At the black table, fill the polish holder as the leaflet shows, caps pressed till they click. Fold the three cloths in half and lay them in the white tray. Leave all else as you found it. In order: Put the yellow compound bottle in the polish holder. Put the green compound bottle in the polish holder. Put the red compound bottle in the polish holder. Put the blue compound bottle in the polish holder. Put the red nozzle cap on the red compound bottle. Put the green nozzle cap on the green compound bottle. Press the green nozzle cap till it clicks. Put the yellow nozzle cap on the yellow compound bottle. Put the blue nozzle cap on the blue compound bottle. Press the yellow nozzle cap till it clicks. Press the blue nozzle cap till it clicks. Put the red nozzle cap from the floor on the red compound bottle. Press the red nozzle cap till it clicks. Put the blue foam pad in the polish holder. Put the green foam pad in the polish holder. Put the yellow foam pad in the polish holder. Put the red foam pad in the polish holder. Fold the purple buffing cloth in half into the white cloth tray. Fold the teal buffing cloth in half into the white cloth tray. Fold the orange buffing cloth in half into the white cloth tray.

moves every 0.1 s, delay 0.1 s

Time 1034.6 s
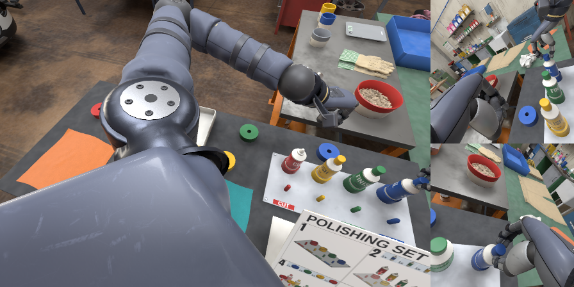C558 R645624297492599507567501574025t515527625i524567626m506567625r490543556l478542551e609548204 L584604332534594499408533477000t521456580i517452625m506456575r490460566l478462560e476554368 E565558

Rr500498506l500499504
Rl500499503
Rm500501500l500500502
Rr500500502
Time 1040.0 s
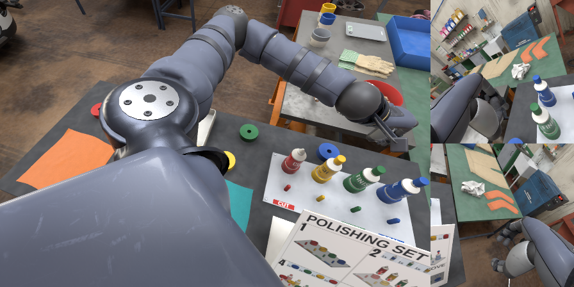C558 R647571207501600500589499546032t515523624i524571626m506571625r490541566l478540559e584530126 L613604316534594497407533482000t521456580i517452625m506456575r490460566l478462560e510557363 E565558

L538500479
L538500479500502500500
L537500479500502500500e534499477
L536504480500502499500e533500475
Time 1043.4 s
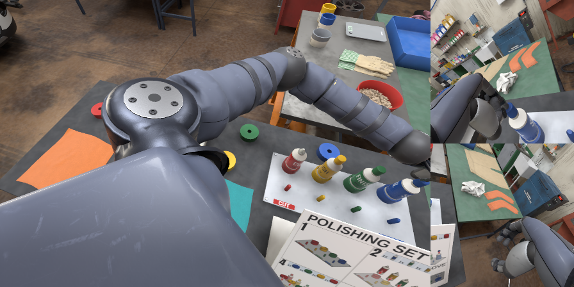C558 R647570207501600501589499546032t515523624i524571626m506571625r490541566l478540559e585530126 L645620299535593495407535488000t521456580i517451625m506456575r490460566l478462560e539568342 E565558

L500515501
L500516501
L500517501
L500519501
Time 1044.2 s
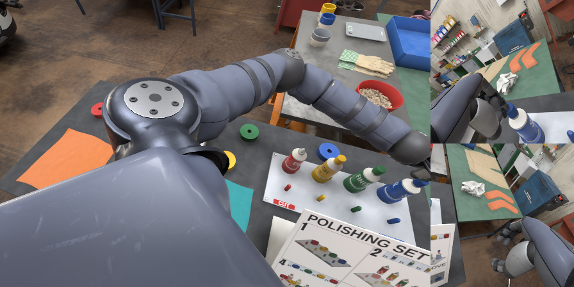C558 R647571207501600501589499546032t515523624i524571626m506571625r490541566l478540559e584530126 L644620299536593494407535488000t521456580i517453624m506456575r490460566l478462560e538568342 E565558

hold
L499503500i500498501
hold
L499498500500499502500
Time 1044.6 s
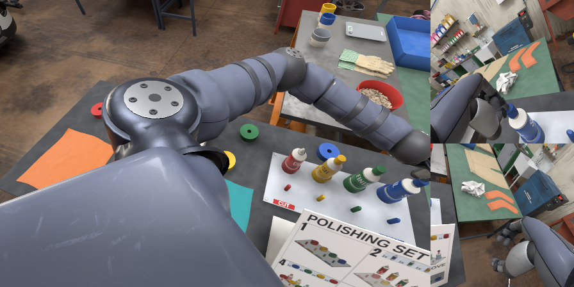C558 R647570207501600501589499546032t515523624i524571626m506571625r490541566l478540559e585530126 L644620299535593494407534488000t521456580i517453624m506456575r490460566l478462560e538568342 E565558

L499489500
L499476501
L496465503e498477508
L485467510500498502500
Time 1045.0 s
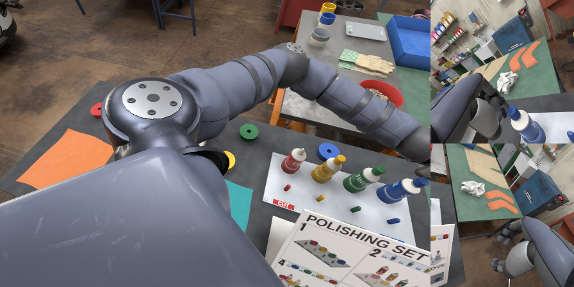C558 R647571207500600501589499546032t515523624i524571626m506571625r490541566l478540559e584530126 L643616299534594495406533487000t521456580i517452625m506456575r490460566l478462560e538565343 E565558

L472475520500495505500
L463484527500494506500
L461489530500494507500e471485524
L460492530500494507500e470486522
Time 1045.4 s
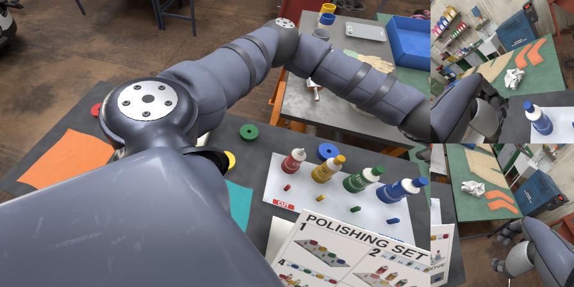C558 R647571207501600501589499546032t515523624i524571626m506571625r490541566l478540559e584530126 L633605306529596497406528482000t521456580i517452625m506456575r490460566l478462560e531557351 E565558

L459492530500493507500e469487520
L459493529500493507500e468489518
L459493530500493507500e466489517
L459493530500493507500
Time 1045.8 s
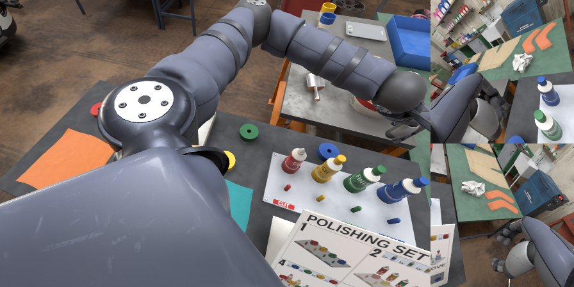C558 R647570207500600501589499546032t515523624i524571626m506571625r490541566l478540559e584530126 L615601319520598499406519472000t521456580i517452625m506456575r490460566l478462560e517551360 E565558

L459493530500494508500
L460493530500494508500
L460493530500493507500
L460493530500493507500e463492507
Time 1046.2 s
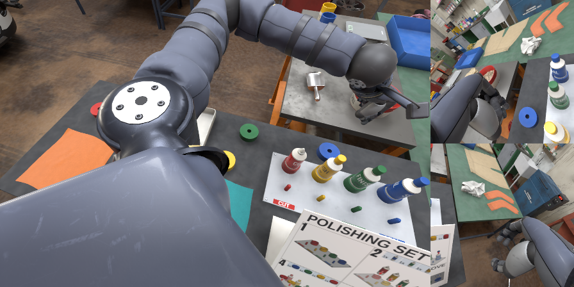C558 R647570207501600501589499546032t515523624i524571626m506571625r490541566l478540559e584530126 L597598332509600500408509463000t521456580i517452625m506456575r490460566l478462560e501547366 E565558

L459493529500493507500
L458494528500492505500
L458495528500490504500
L457495527500489503500
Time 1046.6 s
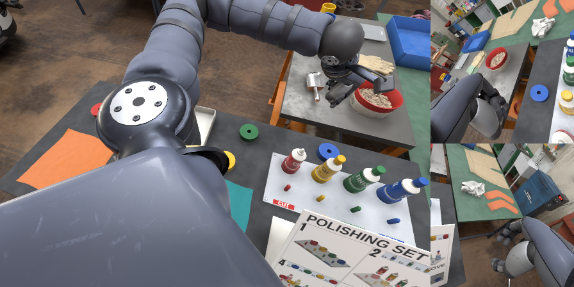C558 R647571207501600501589499546032t515523624i524571626m506571625r490541566l478540559e584530126 L579595344501600501412501453000t521456580i517452625m506456575r490460566l478462560e484546368 E565558

L456495525500487501500
L455496524500486500500
L455496524500486500500
L457497523500487501500
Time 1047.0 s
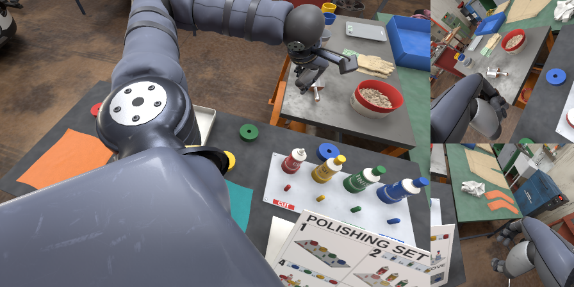C558 R647571207500600501589499546032t515523624i524571626m506571625r490541566l478540559e584530126 L560593355499600500422500437000t521456580i517452625m506456575r490460566l478462560e464547367 E565558

L461497521500489501500
L469497518500491501500
L477498513500493500500
L486499508500495500500
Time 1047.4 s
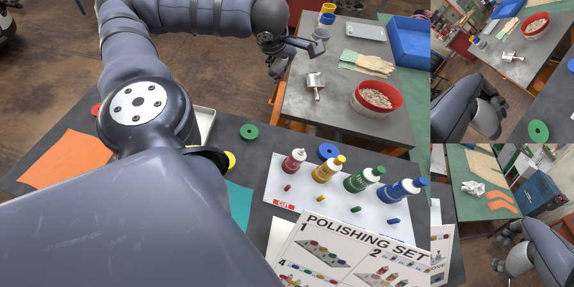C558 R647570207501600501589499546032t515523624i524571626m506571625r490541566l478540559e584530126 L543592364499600500434499425000t521456580i517452625m506456575r490460566l478462560e448548362 E565558

hold
hold
hold
hold
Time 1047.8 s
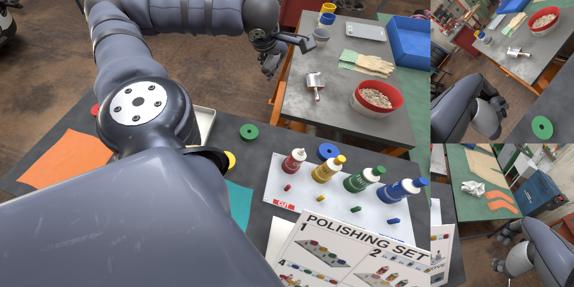C558 R647571207501600501589499546032t515523624i524571626m506571625r490541566l478540559e584530126 L539592367499600500438499422000t521456580i517452625m506456575r490460566l478462560e444548360 E565558

B500500501
B500500508
B500500521
R500500501 L499500501 B500500536
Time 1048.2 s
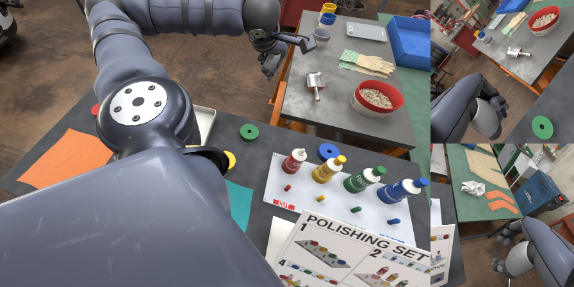C558 R647571207501600501589499546032t515523624i524571626m506571625r490541566l478540559e584530126 L540592367499600500438499422000t521456580i517452625m506456575r490460566l478462560e444548360 E565558

B500500548
R499500503 L498501501500500500500 B500500558
B500500566
L499500500 B500500571
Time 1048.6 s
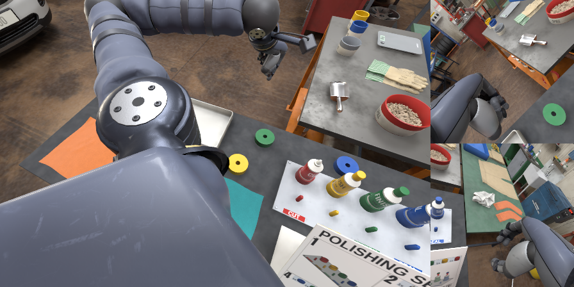C558 R647571207501600501589499546032t515523624i524571626m506571625r490541566l478540559e584530126 L539592367499600500438499422000t521456580i517452625m506456575r490460566l478462560e444548360 E565558

R500499500 B500500574
B500500574
B500500572
B500500566
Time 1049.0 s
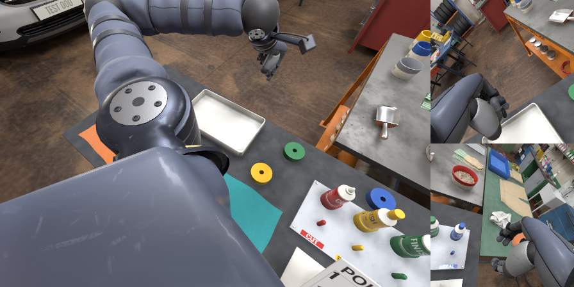C558 R647571207500600501589499546032t515523624i524571626m506571625r490541566l478540559e585530126 L539592367498600500438499422000t521456580i517452625m506456575r490460566l478462560e444549360 E565558

B500500558
B500500548
B500500536
R500501498 B500500523
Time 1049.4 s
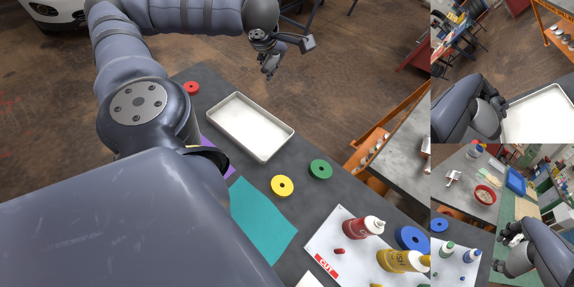C558 R647570207501600500589499546032t515523624i524571626m506571625r490541566l478540559e585530126 L539592367499600500438499422000t521456580i517452625m506456575r490460566l478462560e444548360 E565558

L501500499
R500500497 L502500499 B496500501
R500500498 B489500499
B481500499
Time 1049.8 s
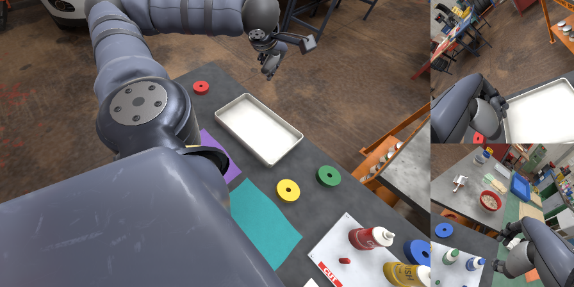C558 R647571207500600500589499546032t515523624i524571626m506571625r490541566l478540559e584530125 L539592366499600500437499422000t521456580i517452625m506456575r490460566l478462560e444548360 E565558

B473500499
L496498499 B465500499
B458500499
B452500499
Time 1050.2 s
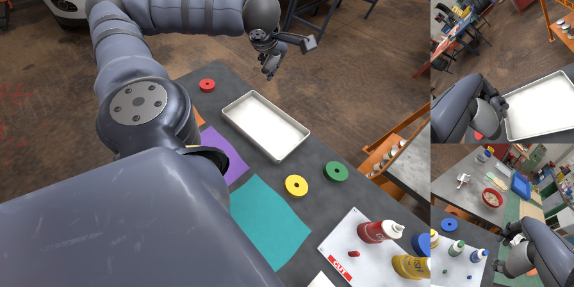C558 R647571207500600500589499546032t515523624i524571626m506571625r490541566l478540559e584530125 L539592366498600500438499422000t521456580i517452625m506456575r490460566l478462560e444548360 E565558

B446500499
B441500499
B437500499
B434500499
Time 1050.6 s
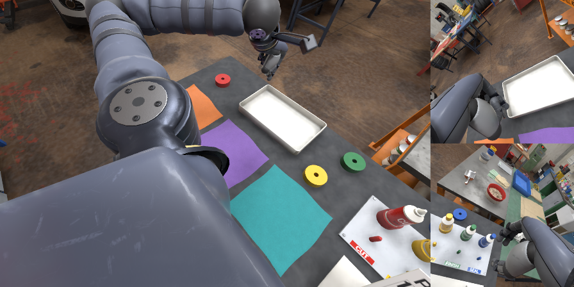C558 R647571207500600500589499546032t515523624i524571626m506571625r490541566l478540559e584530126 L539592367498600500438499422000t521456580i517452625m506456575r490460566l478462560e444548360 E565558

B431500499
B429500499
B428500498
B429500498
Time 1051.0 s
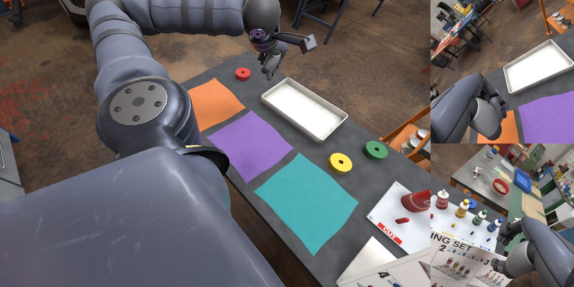C558 R647571207501600501589499546032t515523624i524571626m506571625r490541566l478540559e584530126 L539592367498600500438499422000t521456580i517452625m506456575r490460566l478462560e444548360 E565558

B430500499
B431500499
B434500499
B438500499
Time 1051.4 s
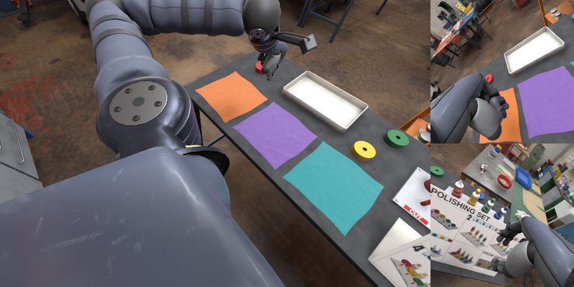C558 R647571207501600501589499546032t515523624i524571626m506571625r490541566l478540559e584530126 L540592367499600500438499422000t521456580i517452625m506456575r490460566l478462560e445548360 E565558

B443500499
B448500499
B454500499
B461500499
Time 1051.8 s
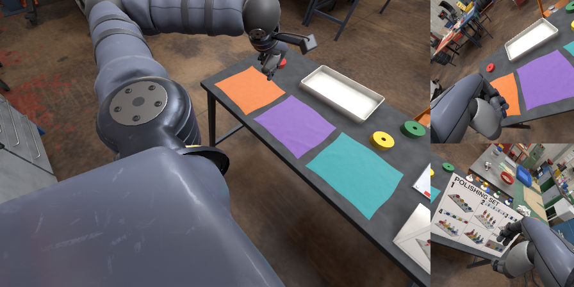C558 R647570207501600501589499546032t515523624i524571626m506571625r490541566l478540559e585530126 L540591367499600500438500422000t521456580i517452625m506456575r490460566l478462560e445548360 E565558

B468500499
B475500499
B483500500
B491500500
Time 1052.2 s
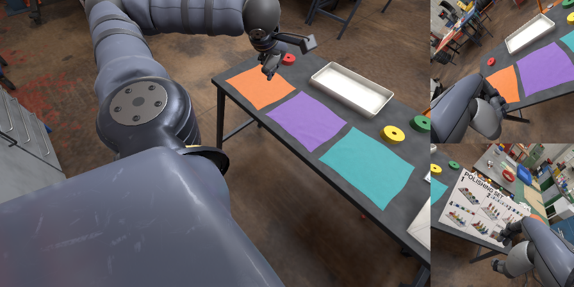C558 R647570207501600501589499546032t515523624i524571626m506571625r490541566l478540559e585530126 L540591367499600500438500422000t521456580i517452625m506456575r490460566l478462560e445548360 E565558

hold
hold
hold
hold
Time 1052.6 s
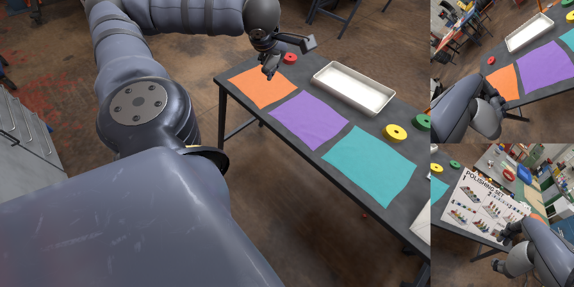C558 R647571207501600501589499546032t515523624i524571626m506571625r490541566l478540559e584530126 L540592367499600500438499422000t521456580i517452625m506456575r490460566l478462560e444548360 E565558

hold
E498499
E484494
E458485
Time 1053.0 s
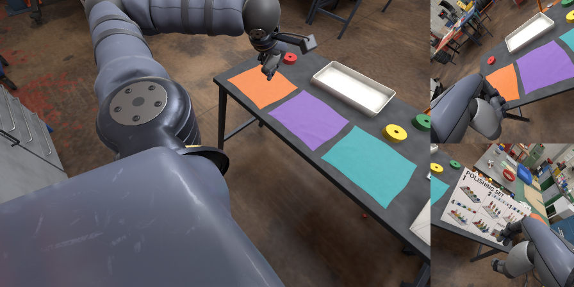C558 R647571207501600501589499546032t515523624i524571626m506571625r490541566l478540559e585530126 L539592367499600500438499422000t521456580i517452625m506456575r490460566l478462560e444548360 E565558

E424473
E393462
E369454
E357449
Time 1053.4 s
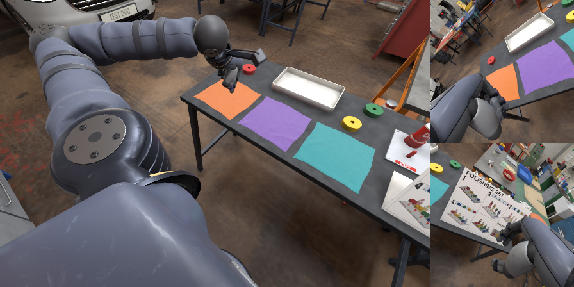C553 R649572245500600501573499568032t515523624i524571626m506571625r490541566l478540559e609532150 L503593371498600500460499408000t521456580i517452625m506456575r490460566l478462560e413550339 E550553

E356449
E368454
E392462
E425474
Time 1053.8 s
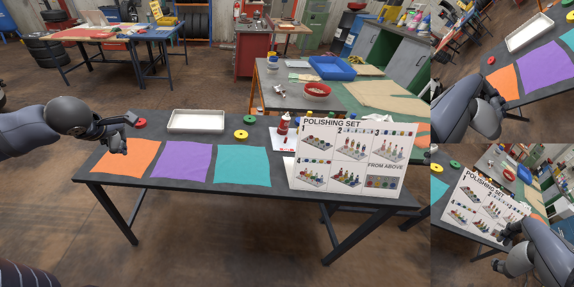C541 R614577324500600501521499598032t515523624i524571626m506571625r490541566l478540559e636536224 L423598345499600499520499402000t521456580i517452625m506456575r490460566l478462560e367554267 E515540

hold
hold
hold
hold
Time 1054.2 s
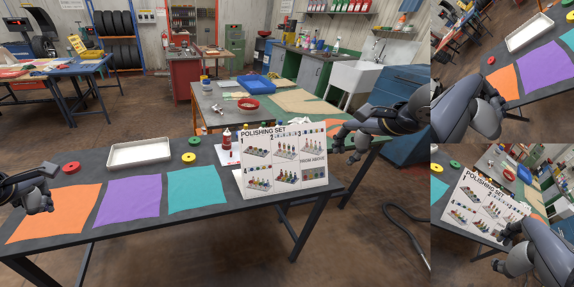C535 R586579349500600501496499600032t515523624i524571626m506571625r490541566l478540559e633538258 L396600321499600499544499410000t521456580i517452625m506456575r490460566l478462560e361556232 E500535

hold
hold
hold
L501505495
L503510489
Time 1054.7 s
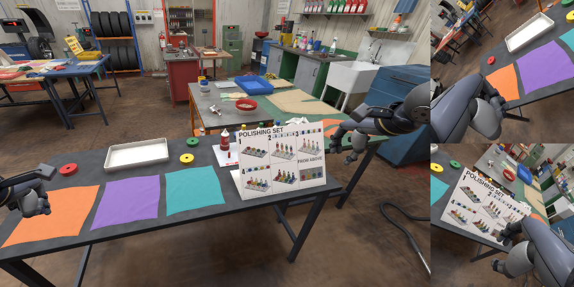C535 R586579350500600501495499600032t515523624i524571626m506571625r490541566l478540559e633538259 L396600320499600499544499410000t521456580i517452625m506456575r490460566l478462560e361556231 E500535

L505516481
L506520477
L505518480
L504513486
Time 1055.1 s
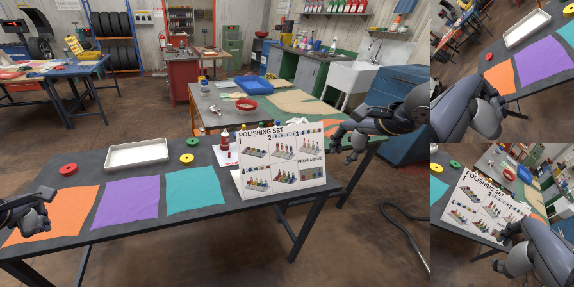C535 R586579350500600501495499600032t515523624i524571626m506571625r490541566l478540559e633538259 L398607312499600499544499410000t521456580i517452625m506456575r490460566l478462560e362557225 E500535

L502507493
hold
hold
hold
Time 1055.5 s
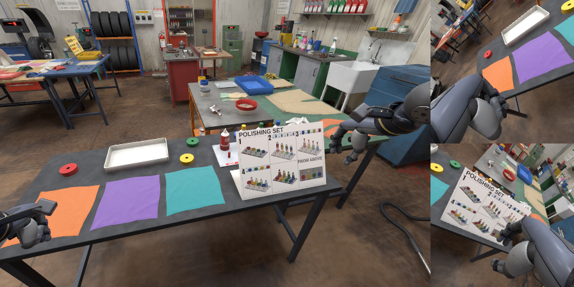C535 R586579350500600501495499600032t515523624i524571626m506571625r490541566l478540559e633538259 L399610309499600499544499410000t521456580i517452625m506456575r490460566l478462560e362557221 E500535

hold
R500501500 L501501500
R500505500e500505500 L501504500e500506500
R500509500e500509500 L500508500e500510499
R500511500e500512500 L499511500e500513499
R500513500e500514500 L500514500e500515500
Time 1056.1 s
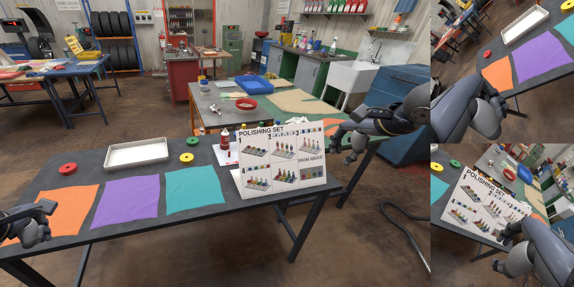C535 R586579350500600501495499600032t515523624i524571626m506571625r490541566l478540559e633538259 L399610309499600499544499410000t521456580i517452625m506456575r490460566l478462560e362557222 E500535

R500517500e500518500 L500517500e500518500
R500520500e500520500 L500520500e500520500
R500523500e500522500 L500523500e500520500
R500526500e500523500 L500526500e500521500
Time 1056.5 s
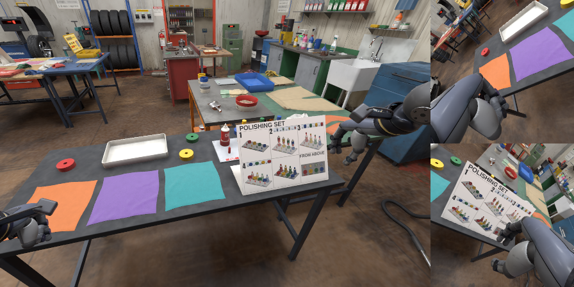C535 R586579350500600501495499600032t515523624i524571626m506571625r490541566l478540559e633538259 L399610309499600499544499410000t521456580i517452625m506456575r490460566l478462560e362557222 E500535

R500527500e501524500 L500527500e500522500
R500521500e500520500 L500522500e500520500
R500520500e500520499 L500520500e500520500
R500520500e500522500 L500520499e500522500
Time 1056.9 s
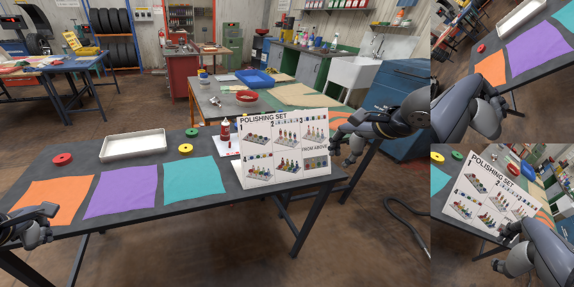C535 R586581350500600501495499600032t515523624i524571626m506571625r490541566l478540559e633539259 L399612309499600499544499410000t521456580i517452625m506456575r490460566l478462560e362557222 E500535

R500521500e500522500 L500520500e500522500
R500522500e500522500 L500522500e500522500
R500522500e500522500 L500523500e500523500
R500522500e500522500 L500523500e500522500
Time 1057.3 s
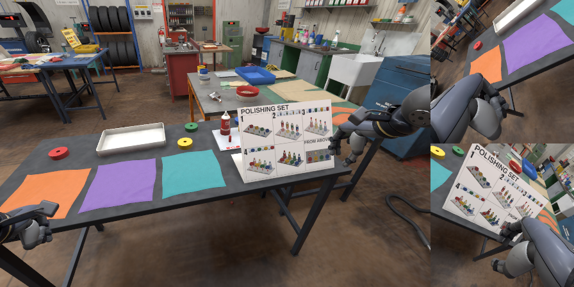C535 R586580350500600501495499600032t515523624i524571626m506571625r490541566l478540559e633539259 L399611309499600499544499410000t521456580i517452625m506456575r490460566l478462560e362557222 E500535

R500521500e500522500 L500521500e500522500
R500521499e500522500 L500521500e500522500
R500520499e500521500 L500520500e500521500
R500520500e500520500 L500520500e500520500
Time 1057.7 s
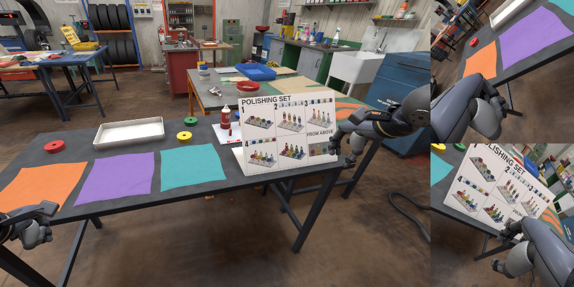C535 R586580350500600501495499600032t515523624i524571626m506571625r490541566l478540559e633539259 L399611309499600499544499410000t521456580i517452625m506456575r490460566l478462560e362557222 E500535

R500522500e500521500 L500521499e500520500
R500521500e500521500 L500521499e500522500
R500520500e500521500 L500520500e500522500
R500521500e500521500 L500521500e500521500
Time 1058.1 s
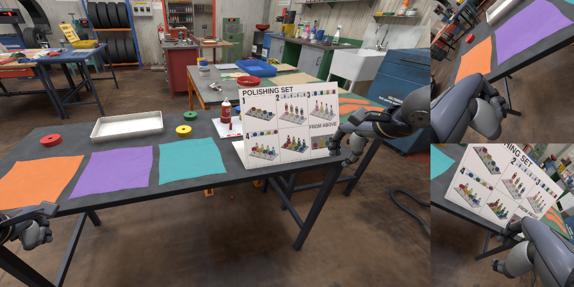C535 R586581350500600501495499600032t515523624i524571626m506571625r490541566l478540559e633539259 L399611309499600499544499410000t521456580i517452625m506456575r490460566l478462560e362557222 E500535

R500521500e500521500 L500522500e500521500
R500520500e500521500 L500520500e500521500
R500521500e500521500 L500521500e500521500
R500521500e500521500 L500521500e500521500
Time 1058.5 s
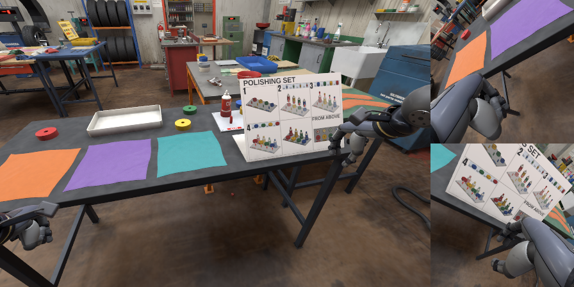C535 R586580350500600501495499600032t515523624i524571626m506571625r490541566l478540559e633539259 L399611309499600499544499410000t521456580i517452625m506456575r490460566l478462560e362557222 E500535

R500521500e500521500 L500521500e500521500
R500520500e500521500 L500520500e500521500
R500521500e500521500 L500521500e500521500
R500521500e500521500 L500521500e500521500
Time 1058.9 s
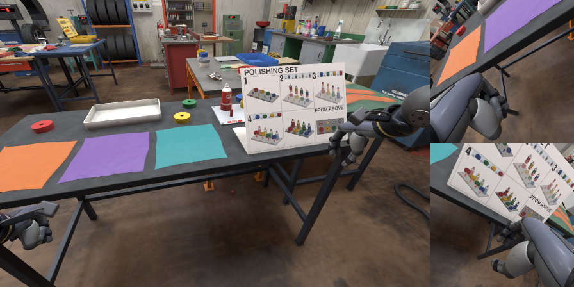C535 R586580350500600501495499600032t515523624i524571626m506571625r490541566l478540559e633539259 L399611309499600499544499410000t521456580i517452625m506456575r490460566l478462560e362557222 E500535

R500521500e500521500 L500521500e500521500
R500521500e500521500 L500521500e500521500
R500520500e500521500 L500521500e500521500
R500521500e500521500 L500521500e500521500
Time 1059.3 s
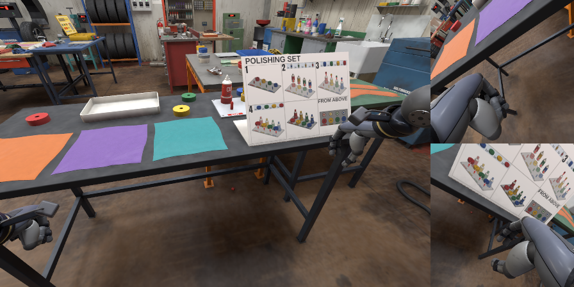C535 R586580350500600501495499600032t515523624i524571626m506571625r490541566l478540559e633539259 L399611309499600499544499410000t521456580i517452625m506456575r490460566l478462560e362557222 E500535

R500521500e500521500 L500521500e500521500
R500521500e500521500 L500521500e500521500
R500521499e500521499 L500521500e500521500
R500522499e500522499 L500521500e500522500
